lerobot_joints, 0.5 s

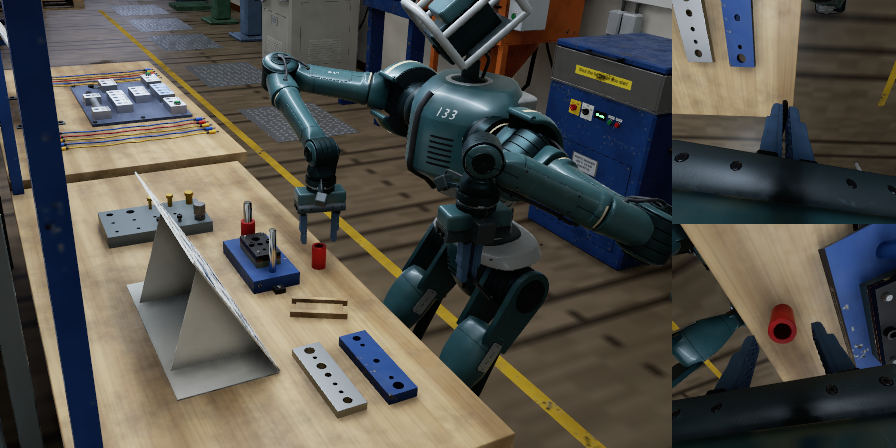R joints 100 32 -115 126 -94 70 12, 328 -101 79, 0 -1 -100, 98 -18 0, 60. L joints 139 96 -116 127 -79 111 -65, 287 400 240, 0 -1 -100, -99 16 0, 5. Torso joints 378. Base. Camera 937 1210 809, -40 -81 -43, -90 43 4
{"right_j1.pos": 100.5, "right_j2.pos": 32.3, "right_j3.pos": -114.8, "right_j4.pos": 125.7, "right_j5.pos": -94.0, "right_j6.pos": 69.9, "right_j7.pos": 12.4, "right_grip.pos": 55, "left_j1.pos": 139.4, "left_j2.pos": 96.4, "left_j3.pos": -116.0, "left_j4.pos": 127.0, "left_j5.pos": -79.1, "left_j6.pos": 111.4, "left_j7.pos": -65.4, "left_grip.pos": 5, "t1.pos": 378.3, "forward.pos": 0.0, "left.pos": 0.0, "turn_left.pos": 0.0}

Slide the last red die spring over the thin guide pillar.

{"right_j1.pos": 97.0, "right_j2.pos": 31.0, "right_j3.pos": -116.8, "right_j4.pos": 124.3, "right_j5.pos": -98.3, "right_j6.pos": 68.1, "right_j7.pos": 13.8, "right_grip.pos": 55, "left_j1.pos": 139.4, "left_j2.pos": 96.4, "left_j3.pos": -116.0, "left_j4.pos": 127.0, "left_j5.pos": -79.1, "left_j6.pos": 111.4, "left_j7.pos": -65.4, "left_grip.pos": 0, "t1.pos": 378.3, "forward.pos": 0.1, "left.pos": 0.0, "turn_left.pos": 0.0}
